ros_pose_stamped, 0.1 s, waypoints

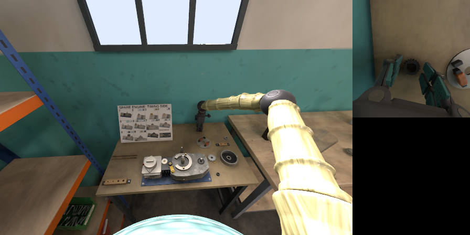R 906 -272 848, 0 0 -100, -98 19 0, 54. Camera 138 -7 1574, 79 -6 -61, -7 -100 0
pose: {position: {x: 0.9058, y: -0.2724, z: 0.8481}, orientation: {x: -0.637, y: 0.771, z: -0.002, w: 0.000}}
gripper: {position: 0.0537}

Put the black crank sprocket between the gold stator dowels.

pose: {position: {x: 0.9054, y: -0.2725, z: 0.8451}, orientation: {x: -0.634, y: 0.773, z: 0.001, w: 0.002}}
